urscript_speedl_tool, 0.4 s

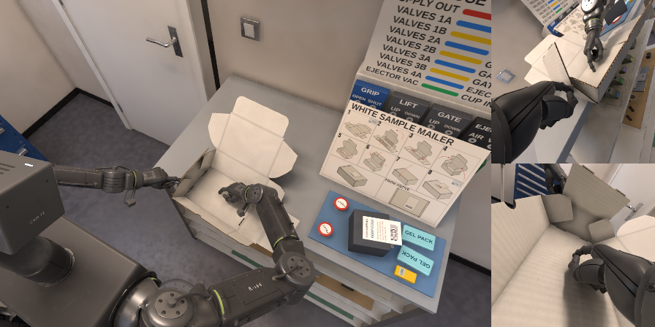R -104 1019 498, -27 96 -5, -62 -14 77, 0, tips 27 65 79, 24 92 102, 4 33 53, -8 32 49, -18 31 46. L -329 969 540, 23 97 13, -86 26 -44, 0, tips 28 -66 80, 24 -92 101, 4 -34 53, -9 -32 49, -19 -32 46. Base. Camera 1838, -4 84 55, 100 5 0

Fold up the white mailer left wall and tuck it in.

speedl(in_tool([0.001, -0.001, 0.000, 0.00, 0.00, 0.00]), a=5) # right
rq_move(255) # right
set_thumb([0.000, 0.000, 0.000]) # right
set_index([0.000, 0.003, 0.003]) # right
set_middle([0.000, 0.000, 0.000]) # right
set_ring([0.000, 0.000, 0.000]) # right
set_little([0.000, 0.000, 0.000]) # right
speedl(in_tool([-0.110, 0.062, 0.019, 0.07, -0.02, -0.08]), a=5) # left
rq_move(253) # left
set_thumb([0.000, 0.000, 0.000]) # left
set_index([0.000, 0.000, 0.000]) # left
set_middle([0.000, 0.000, 0.000]) # left
set_ring([0.000, 0.000, 0.000]) # left
set_little([0.000, 0.000, 0.000]) # left
set_base([0.000, 0.000, 0.000])
